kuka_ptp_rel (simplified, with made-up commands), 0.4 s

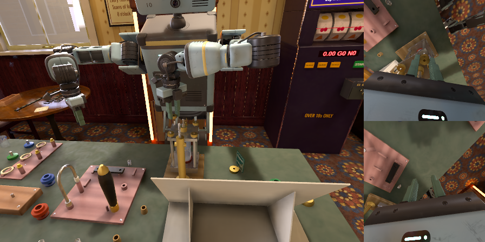R joints 139 88 -123 126 -92 86 79, 346 -418 961, 0 0 -100, -65 -76 0, 34. L joints 119 14 -95 117 96 -84 146, 343 1 996, 0 0 -100, -71 71 0, 24. Torso joints 454. Base. Camera 1042 137 1346, -87 -13 -47, -12 99 -5

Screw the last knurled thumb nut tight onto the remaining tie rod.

L: PTP_REL {A1 -0.90, A2 -0.28, A3 -0.81, A4 -0.19, A5 -1.23, A6 0.56, A7 0.12}
L: GRIP(1.3)
